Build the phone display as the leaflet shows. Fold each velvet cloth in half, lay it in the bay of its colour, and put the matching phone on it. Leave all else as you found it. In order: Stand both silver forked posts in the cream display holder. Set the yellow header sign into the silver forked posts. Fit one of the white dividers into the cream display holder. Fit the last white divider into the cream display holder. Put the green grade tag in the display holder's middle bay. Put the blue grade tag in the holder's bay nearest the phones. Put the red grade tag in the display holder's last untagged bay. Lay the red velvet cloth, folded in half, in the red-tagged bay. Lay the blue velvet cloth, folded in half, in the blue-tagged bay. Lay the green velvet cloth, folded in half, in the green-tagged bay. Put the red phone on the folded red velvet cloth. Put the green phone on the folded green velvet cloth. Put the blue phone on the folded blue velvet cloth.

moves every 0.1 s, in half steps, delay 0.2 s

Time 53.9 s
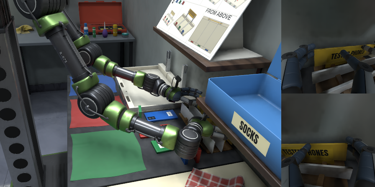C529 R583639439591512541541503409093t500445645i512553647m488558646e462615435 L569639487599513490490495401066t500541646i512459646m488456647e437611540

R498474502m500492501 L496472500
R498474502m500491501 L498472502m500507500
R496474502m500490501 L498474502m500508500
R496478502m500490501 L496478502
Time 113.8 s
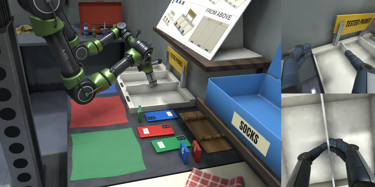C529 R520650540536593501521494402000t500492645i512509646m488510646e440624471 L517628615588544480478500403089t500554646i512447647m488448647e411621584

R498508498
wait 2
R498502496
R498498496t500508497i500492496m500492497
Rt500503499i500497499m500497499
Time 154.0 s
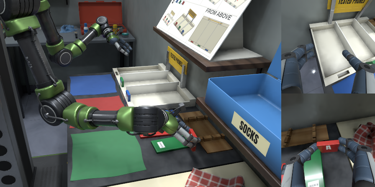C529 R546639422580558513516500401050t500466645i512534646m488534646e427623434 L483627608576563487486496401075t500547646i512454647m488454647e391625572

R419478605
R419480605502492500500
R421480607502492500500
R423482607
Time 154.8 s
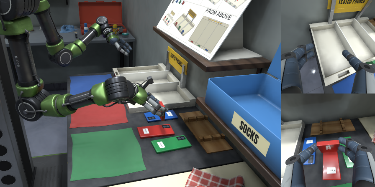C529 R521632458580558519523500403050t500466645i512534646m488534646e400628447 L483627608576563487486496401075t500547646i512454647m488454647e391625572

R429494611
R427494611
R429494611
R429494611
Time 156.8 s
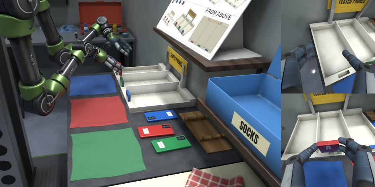C529 R473630557580557519523500403050t500466645i512534646m488534646e403628454 L483627608576563487486496401075t500547646i512454647m488454647e391625572

R473514606
R485526589
R493536572
R497542548
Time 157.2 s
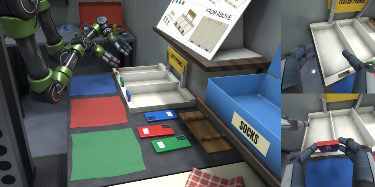C529 R467631578580557519523499403050t500466645i512534646m488534646e406625470 L483627608576563487486496401075t500547646i512454647m488454647e391625572

R499546526
R499540510
R498532502
R498520500
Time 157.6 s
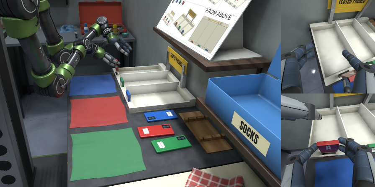C529 R466638588580557519524500403050t500466645i512534646m488534646e407623477 L483627608576563487486496401075t500547646i512454647m488454647e391625572

hold
hold
Rt500510498i500492499m500493499
hold
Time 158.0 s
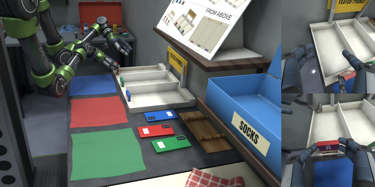C529 R466643588580557520524500403050t500466645i512534646m488534646e407623477 L483627608576563487486496401075t500547646i512454647m488454647e391625572

hold
R498500496
R498502496
R498506496
R500510498
R500512498
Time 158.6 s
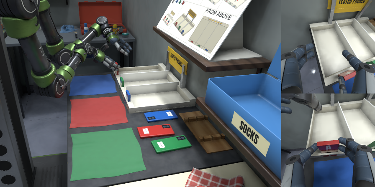C529 R466643588580557520524500403050t500467645i512534646m488534646e407623476 L483627608576563487486496401075t500547646i512454647m488454647e391625572

R500510498
hold
R498502498
hold
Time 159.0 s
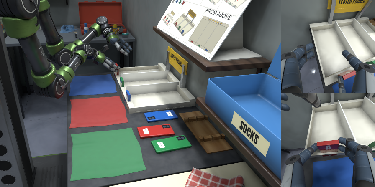C529 R466645588580557520524500403050t500467645i512534646m488534646e407623476 L483627608576563487486496401075t500547646i512454647m488454647e391625572

hold
R498498498
hold
R498500498
R498504498
R498510498
R498514498
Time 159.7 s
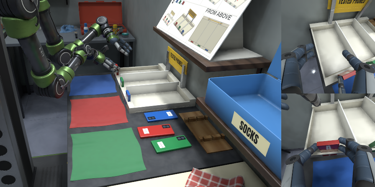C529 R466646588580557520524500403050t500467645i512534646m488534646e407623476 L483627608576563487486496401075t500547646i512454647m488454647e391625572

R498516498
R498514498
R498512498
R498510498
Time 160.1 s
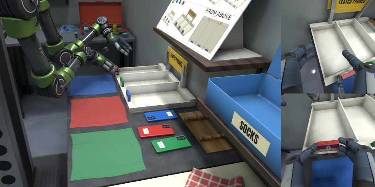C529 R466648588580557520524500403050t500467645i512534646m488534646e407623476 L483627608576563487486496401075t500547646i512454647m488454647e391625572

R498510498
R500508498
hold
hold
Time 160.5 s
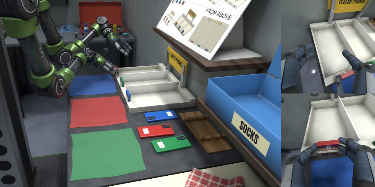C529 R466650588580557520524500403050t500467645i512534646m488534646e407623476 L483627608576563487486496401075t500547646i512454647m488454647e391625572

hold
R498502498500500502500
R498500498t500507499i500493499m500494500
Rt500502500i500498500m500498500
R500500498t500499500i500501500m500501500
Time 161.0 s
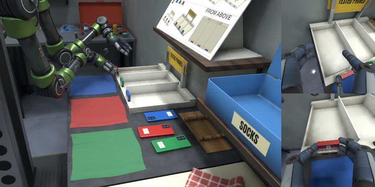C529 R466650588580557520524500403050t500467645i512534646m488534646e407623476 L483627608576563487486496401075t500547646i512454647m488454647e391625572

Rt500498500i500502500m500502500
Rt500497500i500503500m500503500
Rt500496500i500504500m500504500
Rt500494500i500505500m500504500
Rt500495500m500503500
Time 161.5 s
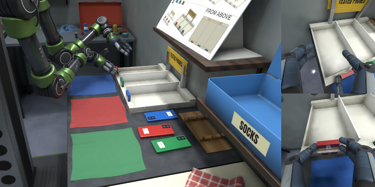C529 R466650588579558520524500403055t500464645i512536646m488536647e407623476 L483627608576563487486496401075t500547646i512454647m488454647e391625572

Rm500502500
hold
R498498498
hold
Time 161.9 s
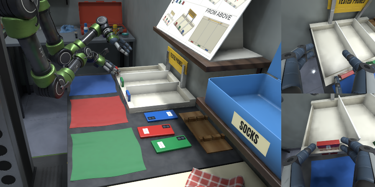C529 R466650588579558520524500403065t500458645i512541646m488540647e407623476 L483627608576563487486496401075t500547646i512454647m488454647e391625572

hold
R498494498 L498494498
R498486498e500486500 L498486498e500486500
R498470498e500472500 L498470498e500472500
R498454498e500456502 L498454498e502456502
R498440498e500450502 L498440498e502448502
R498434498e500446502 L498434498e504444504
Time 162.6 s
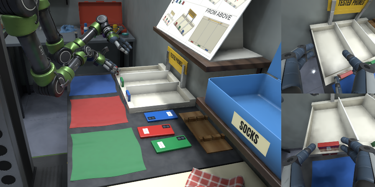C529 R466647588579557520524500403065t500458645i512541646m488540647e407622476 L483624608576563487486496401075t500547646i512454647m488454647e391623572

R500438498e500444502 L498436498e502444502
R500440498e500444502 L498438498e502444502
R500442498e500444502 L498442498e502444502
R498444498e500444502 L500444498e500446500
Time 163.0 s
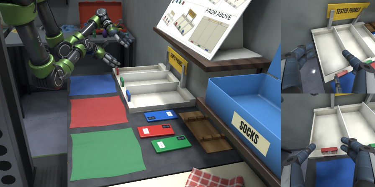C529 R466637588579558520524500403065t500458645i512541646m488540647e407613476 L483614608576563487486496401075t500547646i512454647m488454647e391615572

R498442498e500446500 L498444496e500446500
R498446498e500446500 L498446496e500446500
R498444498e500446500 L498444496e500446500
R498446498e500446500 L498446498e500446500
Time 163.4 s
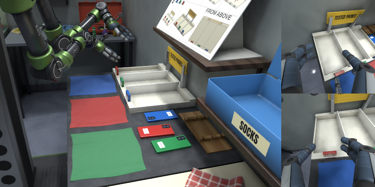C529 R466627588579558520524500403065t500458645i512541646m488540647e407604476 L483605608576563487486496401075t500547646i512454647m488454647e391606572

R498448498e500446500 L498448498e500446500
R498456498e500446500 L498456498e498446498
R498470498e500458500 L498468498e498458498
hold
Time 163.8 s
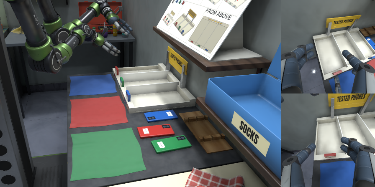C529 R466619588579557520524500403065t500458645i512541646m488540647e407595476 L483596608576563487486496401075t500547646i512454647m488454647e391597572

hold
hold
R500496498
hold
hold
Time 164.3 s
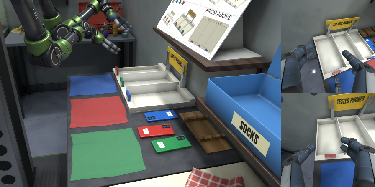C529 R466616588579558520524500403065t500458645i512541646m488540647e407590476 L483594608576563487486496401075t500547646i512454647m488454647e390591572

R502500476500500504500i500499500m500499500 L495504489500498502500t500497500i500503500m500503500
R507504450497500512500t500501500 L492512479502498504500t500488500i500512500m500511500
R516508415494500520500t500504500i500497500m500497500 L487524465503496508500m500512500
R523510390493500527500i500497500m500497500 L481532452503494510500t500497500i500502500m500502500
R525514374493500531500 L472540439505492515500t500490498i500508499m500508499
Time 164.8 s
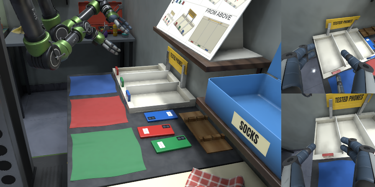C529 R467617584577561519524500403064t500459645i512540646m488540647e407590473 L482595606576564487487496401062t500540646i512461647m488460647e390592571

R525514368493500533500t500506500i500495500m500495500 L463546428504490519500t500498500i500502500m500502500
R525514366491500533500t500501500i500499500m500499500 L450552417506488523500t500493499i500506499m500506499
R525516366491500533500t500504500i500497500m500497500 L437558405508486525500t500500501i500501500m500502500
R525516366491500533500t500502500i500497500m500497500 L428556400509484527500t500497500i500502500m500502500
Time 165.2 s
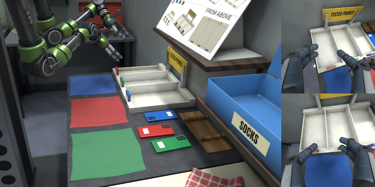C529 R471620563565574517524501403055t500464645i512536647m488536647e406593460 L477602597570571493492497400049t500533645i512467646m488466646e384594563

R525518368490500535500t500503500i500498500m500498500 L420550398509484527500t500501500i500500501m500500501
R523522370488500535500t500506499i500495499m500495499 L414544399511484527500t500501500
R521532371488502537500t500501500i500499500m500499500 L412540397511484527500i500501500m500501500
R514546375488502541500t500504500i500496500m500496500 L424542392507484529500
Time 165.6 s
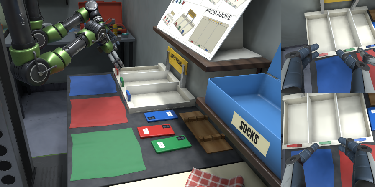C529 R475623541549586513525501403050t500467645i512534647m488534647e403594450 L465612581559581503501502400046t500531645i512468647m488468647e369594549

R510558380486502543500t500499501i500499501m500499501 L441544386505484529500
R506566384485502545500i500499500m500499500 L456544379499484526500
R505570388486502543500t500498500 L464542376496486524500
R504570400486502539500 L464540374490488521500
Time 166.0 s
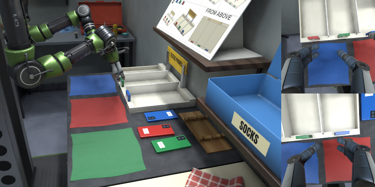C529 R477631520527596507524500403044t500469646i512531647m488531647e400594446 L453620563544589512510508401046t500532645i512469647m488469647e351591543

R502570416489502533500 L462540374488490521500
R500566438492502523500 L454538375486490521500
R498562458494502516500 L446538376486492521500
R498554476495502510500 L437538381486494521500
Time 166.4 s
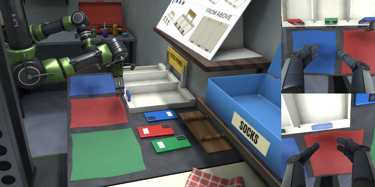C529 R477643504506600500523499403045t500468645i512531646m488531647e401594447 L447627542531595511517506402046t500532645i512469647m488469647e342588553

R499542488 L431542385488494523500
R498526496 L433544389490496523500
L439548387491496525500
L460550381494498523500
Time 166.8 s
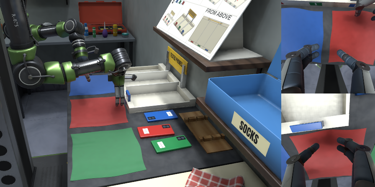C529 R477652500500600498522498403045t500468645i512531646m488531647e403594447 L436633522518598506521502402046t500532645i512469647m488469647e342588565

L480550377494498521500
L496542379496498518500
L501536390496498516500
L502540418
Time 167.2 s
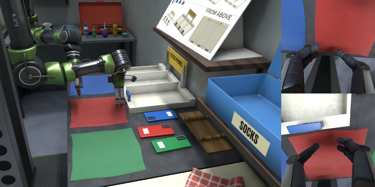C529 R477653500500600498522498403045t500468645i512531646m488531647e403594447 L429642503505600504522502402046t500532645i512469647m488469647e352590571

L501546448
L499546472
L499538486
L499524494
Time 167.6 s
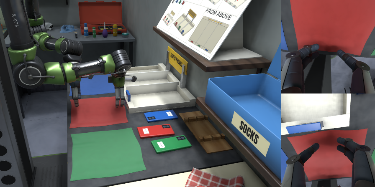C529 R477653500500600498522498403045t500468645i512531646m488531647e403594447 L430649490500600503523503403046t500532645i512469647m488469647e363593565

L500512498
hold
hold
hold
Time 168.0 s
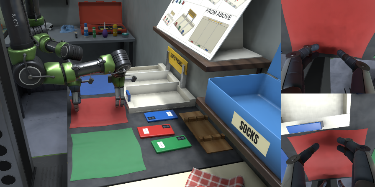C529 R477653500500600498522498403045t500468645i512531646m488531647e403594447 L430653489500600502523502403046t500532645i512469647m488469647e364593565

R500508500 L498508500
R500518500 L498518500
R500524500 L498524500
R498524500 L498524500
R498520502 L498522500
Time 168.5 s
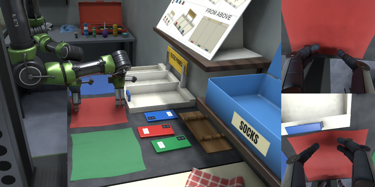C529 R477654500500600498522498403045t500468645i512531646m488531647e403594447 L430654489500600502522502403046t500532645i512469647m488469647e364593565

R498516502 L498516500
R498512500 L498512500500500500500
R498508500 L498508500
hold
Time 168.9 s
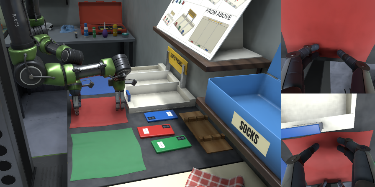C529 R477658500500600498522498403045t500468645i512531646m488531647e403594448 L430658489500600502523502403046t500532645i512469647m488469647e364593564

R498502500
hold
L498500500
hold
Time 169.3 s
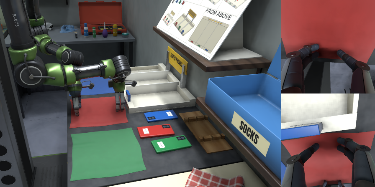C529 R477659500500600498522498403045t500468645i512531646m488531647e403594448 L430659489500600502523502403046t500532645i512469647m488469647e365593564

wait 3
L498502500
hold
hold
R498500500 L498504500
R498502500
Rt500504500i500497500m500497500 Lt500496500i500503500m500504500
Rt500508498i500494499m500494499 Lt500492499i500507499m500507499
Rt500511498i500492499m500492499 Lt500489497i500509498m500509498
Rt500511497i500491498m500491498 L498504502t500487497i500509498m500511498
Rt500507499i500491499 Lm500510498
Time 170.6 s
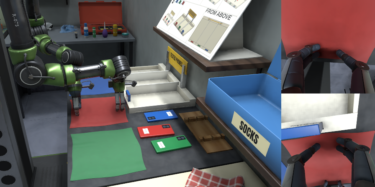C529 R477660500500600498522498403038t500473644i512529646m488527646e403594448 L430659489500600502523502403039t500528645i512473646m488471646e365593564

Lt500496500i500504500m500508499
Rt500501501m500498501 Lm500506500
Lt500500501
Rt500499501i500499501m500500501 Li500500501
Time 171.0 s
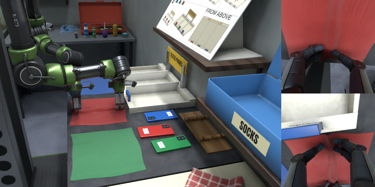C529 R477660500500600498522498403022t500481643i512521645m488519645e403594448 L430660489499600503522503403022t500518643i512481645m488477645e365593564

Rt500500501i500499501m500499500 Li500501501m500505500
Lt500498500i500502500
Rt500502500i500497500m500497500 Lt500496499i500504499m500507499
Rt500506498i500494499m500495499 Lt500492498i500506498m500510498
Rt500508497i500493498m500494498 Lt500490497i500507498m500512497
Rt500509497i500491498m500492498 Lt500490497i500508498m500512497
Lt500494498
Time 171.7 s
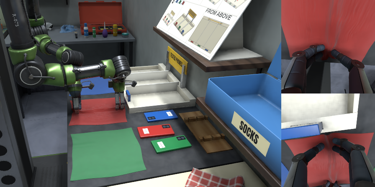C529 R477660500500600497522498403018t500483644i512519646m488517645e403594448 L430660489499600503522503403015t500515643i512484645m488481645e365593564

Rt500501501i500498500m500498501 Lt500497500i500504500m500504500
Rt500492504i500505502m500506503 Lt500499501i500502501
Rt500495503i500502502m500503502 Lt500501501i500501501m500500501
Rt500500501i500499501m500500501 Lt500502501i500500501m500500501
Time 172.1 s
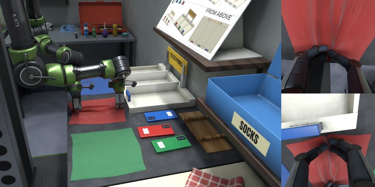C529 R477660500500600498522498403002t500491641i512511644m488510644e403594448 L430660489500600503522503403001t500508641i512490643m488490643e365593564

Rm500498500 L498502500t500502501i500499501m500499501
Rt500505498i500495498m500495498
Rt500506498i500494498m500494498 Lt500499500i500501500m500500501
Rt500507498i500494498m500494498 Lt500495498i500504499m500503499
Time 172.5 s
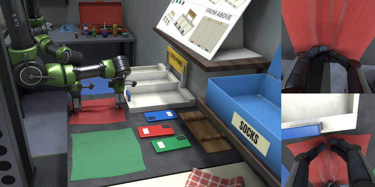C529 R477660500500600498522498403008t500488644i512513646m488512646e403594448 L430660489500600502523503403002t500510643i512490645m488491644e365593564

Ri500496499 Lt500493498i500505499m500505499
Rt500508496i500493497m500493497 Lt500489495i500509497m500509497
Rt500508496 Lt500488495i500510496
Rt500513493i500488495m500488495 Lt500486493i500513495m500512495
Rt500514493i500488495 Lt500485492i500513494
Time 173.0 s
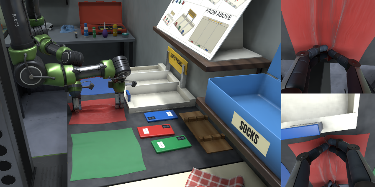C529 R477660500500600498522498403000t500493642i512508644m488508644e403594448 L430660489500600503523503403000t500508643i512491645m488492644e365593564

Ri500488495m500488495 Lm500512495
hold
Ri500488495m500487495
hold
Rt500515492
hold
Ri500488495
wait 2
R500496500m500487494 L498498500
R500494500 L498494500
R500488500 L498490498
R498484500 L498486498i500513494
R498478500 L498480498
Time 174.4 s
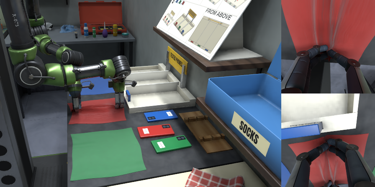C529 R477659500500600498522498403000t500493643i512507645m488507645e403594448 L430660489500600503523503403000t500507642i512491645m488493644e364593564

R498474500 L498474500
R498472500 L498472500
R498470500 L498468500
R500468500 L498468500
